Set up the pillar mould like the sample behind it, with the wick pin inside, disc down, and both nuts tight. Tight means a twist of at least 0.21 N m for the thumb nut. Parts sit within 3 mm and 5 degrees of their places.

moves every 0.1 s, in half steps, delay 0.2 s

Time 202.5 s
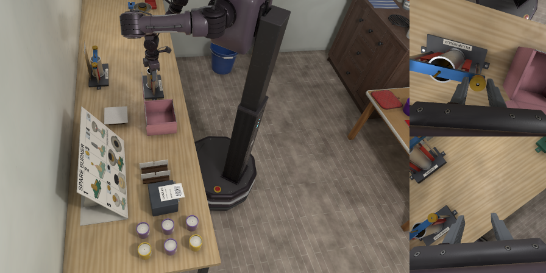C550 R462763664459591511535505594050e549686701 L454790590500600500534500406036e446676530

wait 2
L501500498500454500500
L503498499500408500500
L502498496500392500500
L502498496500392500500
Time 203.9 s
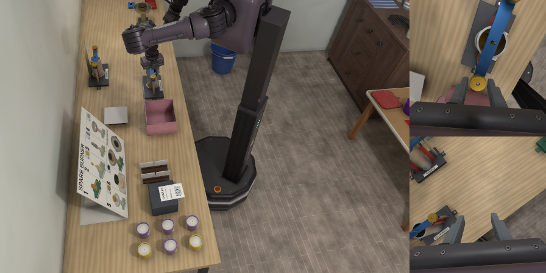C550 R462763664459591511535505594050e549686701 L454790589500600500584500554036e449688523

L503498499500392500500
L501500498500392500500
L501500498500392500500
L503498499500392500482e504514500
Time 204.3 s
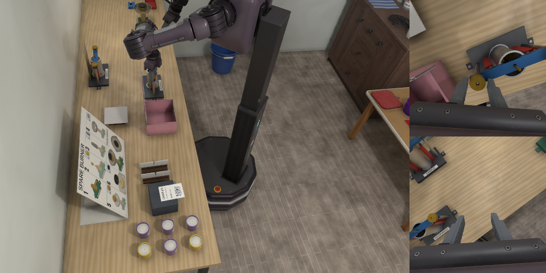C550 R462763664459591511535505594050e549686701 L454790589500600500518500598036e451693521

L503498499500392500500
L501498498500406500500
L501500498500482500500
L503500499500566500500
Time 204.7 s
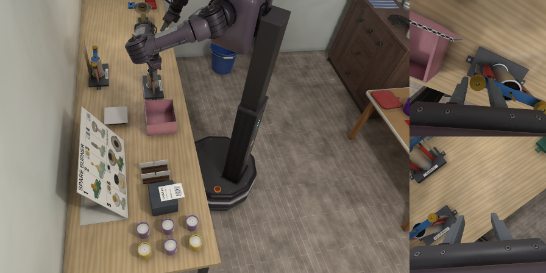C550 R462763664459591511535505594050e549686701 L454790590500600500449500586036e453697520

L503500499499602502500
L503500499499608502500
L503500499500608500500e488474513
L503500499500610500500
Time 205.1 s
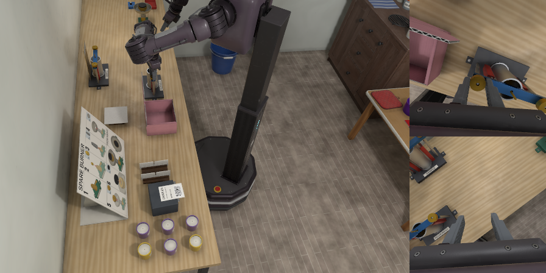C550 R462763664459591511535505594050e549686701 L453790589500600500454500589029e452696520

L503500499500608500500
L503500497500608500500
L503500497500608500500
L503500497500608500500
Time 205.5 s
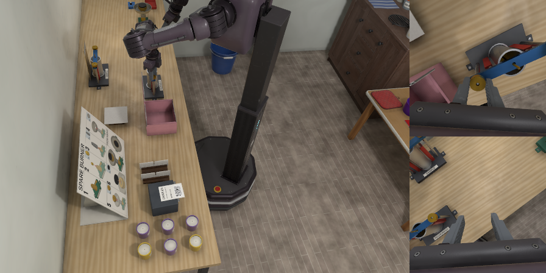C550 R462763664459591511535505594050e549686701 L453790590500600500543500590029e450691522

L503500497500608500500
L503500497500610500500
L503498497500608500500e492472520
L503498497500608500500
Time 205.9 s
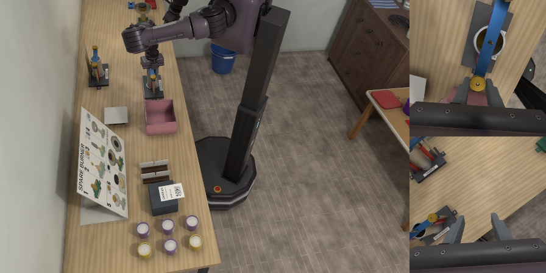C550 R462763664459591511535505594050e549686701 L454790590500600500596500530029e449687524

L503498497500608500500
L503498497500608500510
L503498497500608500507
L503498499500594500500
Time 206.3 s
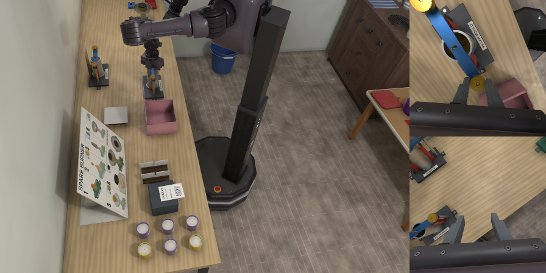C550 R462763664459591511535505594050e549686701 L454790590500600500586500450029e447681527

L503498499499518502500
L503498499500436500500
L501498498500398500500
L499500497500390500500
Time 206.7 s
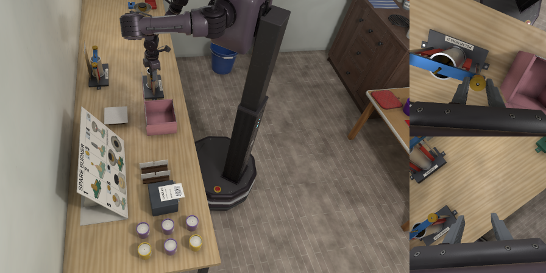C550 R462763664459591511535505594050e549686701 L454790590500600500549500413036e447678529

L501500498500392500500
L501498498500392500500
L503498499500392500500e504516495
L503500499499392502500
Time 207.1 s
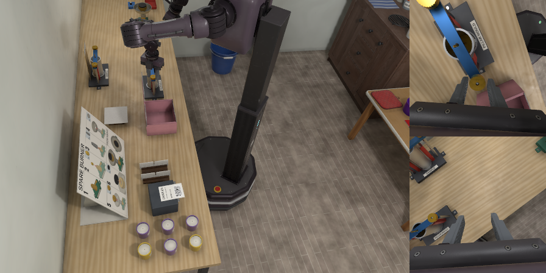C550 R462763664459591511535505594050e549686701 L454790589500600500597500474036e448684525

L500498500499392502500
L501498498500392500500
L501500498500392500500
L503500499500392500500
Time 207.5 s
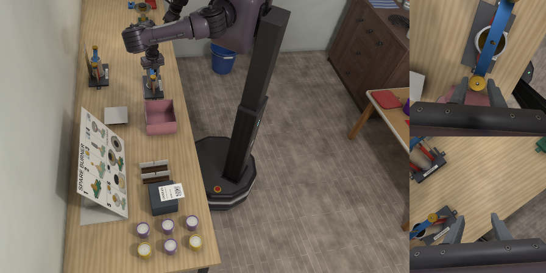C550 R462763664459591511535505594050e549686701 L454790589500600500585500553036e449688523

L503498499500392500500
L503498499500392500500
L502500501500392500500
L503500499500392500479e506514500
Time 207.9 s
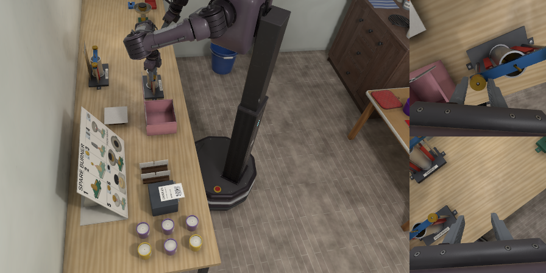C550 R462763664459591511535505594050e549686701 L454790589500600500518500598036e451693521

L501498498499392502500
L501498498499406502500
L503500499500482500500
L503500499500566500500
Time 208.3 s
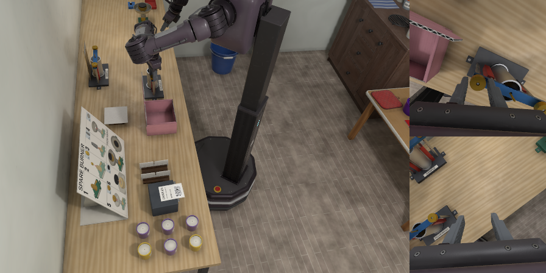C550 R462763664459591511535505594050e549686701 L454790589500600500448500586036e453697520

L502498501500602500500
L503498499500608500500
L503498499500608500500e489478511
L503498499500610500500
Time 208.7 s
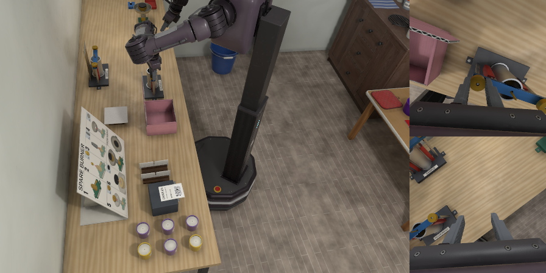C550 R462763664459591511535505594050e549686701 L453790589500600500454500589027e452696520

L503498499500610500500
L503498499500608500500
L503498497500608500500
L503498497500610500500e491474518
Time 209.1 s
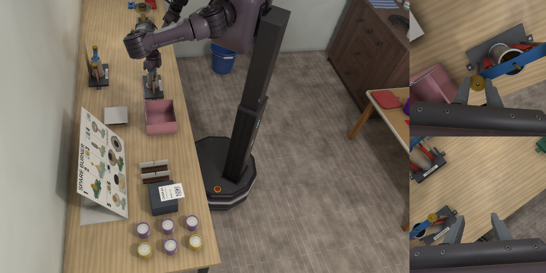C550 R462763664459591511535505594050e549686701 L453790590500600500543500590027e451691522

L503498499500612500500
L502498501500612500500
L502498501500610500500
L503496499500610500500
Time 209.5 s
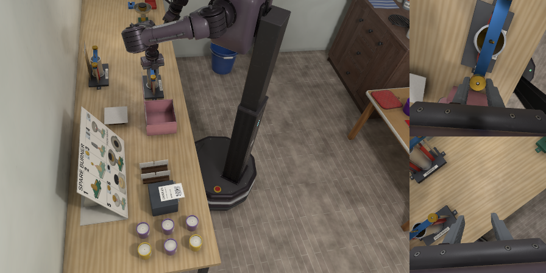C550 R462763664459591511535505594050e549686701 L454790589500600500595500530029e449686524

L503496499500612500500
L503498499500604500500
L503498499500564500500
L502498496500522500500
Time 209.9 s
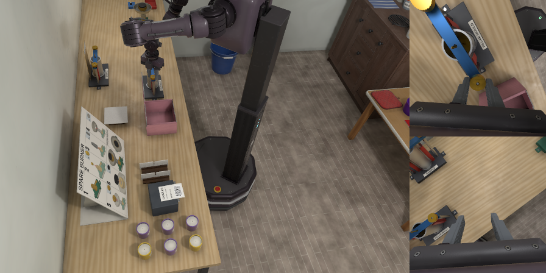C550 R462763664459591511535505594050e549686701 L453790589500600500591500460030e447682527

L503498499
hold
hold
hold
L503498497
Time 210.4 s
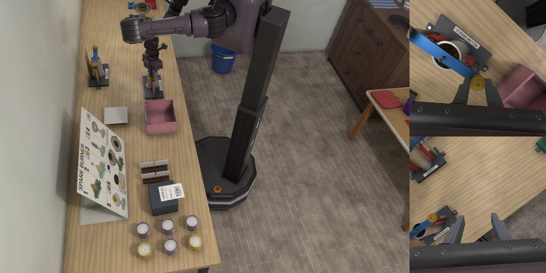C550 R462763664459591511535505594050e549686701 L454790590500600500570500428028e447680528

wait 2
L503496497500548500500
L503496497500586500500e496478520
L505498498500564500500
L503498497500524500500
hold
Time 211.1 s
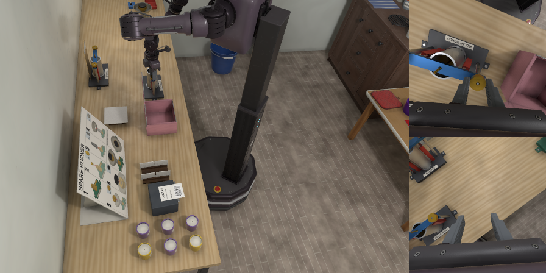C550 R462763664459591511535505594050e549686701 L453790590500600500544500410030e447678529

hold
L502498496498500499511
hold
L502498496500500500500
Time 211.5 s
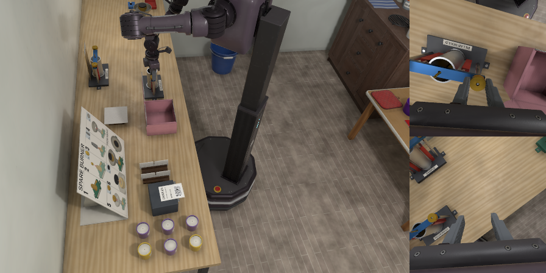C550 R462763664459591511535505594050e549686701 L454790590500600500534500406029e446677529

hold
hold
hold
L502496501
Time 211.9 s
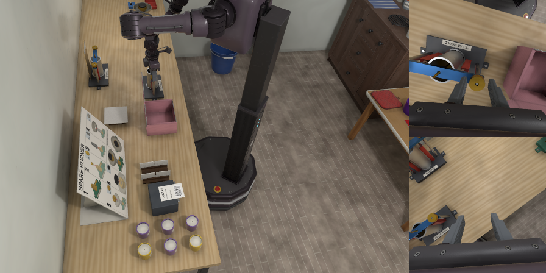C550 R462763664459591511535505594050e549686701 L454790589500600500534500406040e446677529

L502478501
L503458499502498501500
L503448497506486507500
L507448494514470514510
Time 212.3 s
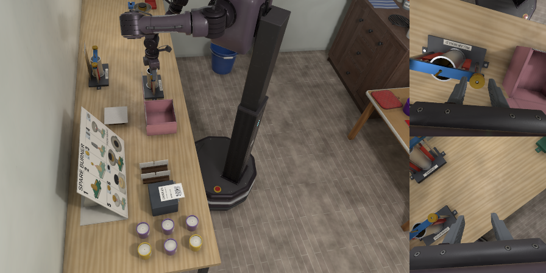C550 R462763664459591511535505594050e549686701 L454787589500600500535500406040e446676529

L510454491521456517500
L513460488526444517500
L513460488527436513500
L516458487527432507500e513496453
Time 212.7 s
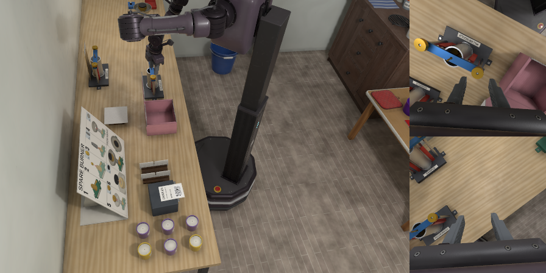C550 R462763664459591511535505594050e549686701 L455776588488599511557516419049e447672519

L519458486528432501500
L519458486529434499500
L514466486524446499500
L511478489516464498500
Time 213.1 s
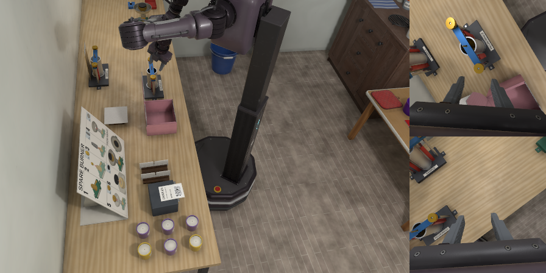C550 R462763664459591511535505594050e549686701 L458767585475594522587531462050e450671507

L506488496507482499500
hold
hold
hold
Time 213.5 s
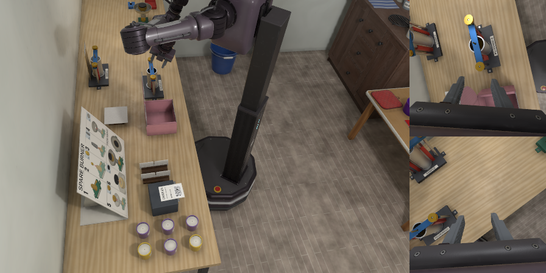C550 R462763663459591511535504594050e549686701 L460763584471592525593533487050e453672501

hold
hold
hold
hold
hold
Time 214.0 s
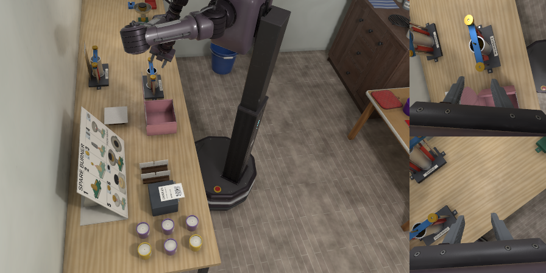C550 R462763664459591511535505594050e549686701 L460763584471592525593533487050e453672502

hold
hold
hold
hold
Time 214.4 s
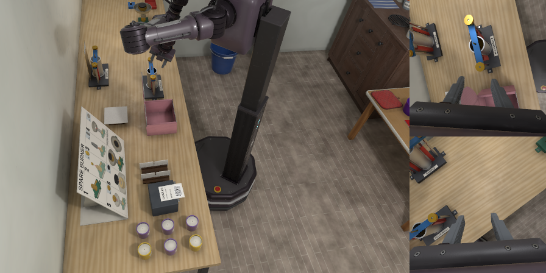C550 R462763664459591511535505594050e549686701 L460763584471592525593533487050e453672502

hold
hold
hold
hold
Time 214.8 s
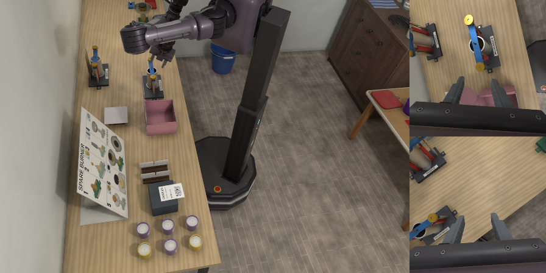C550 R462763664459591511535505594050e549686701 L460763584471592525593533487050e453672502

done
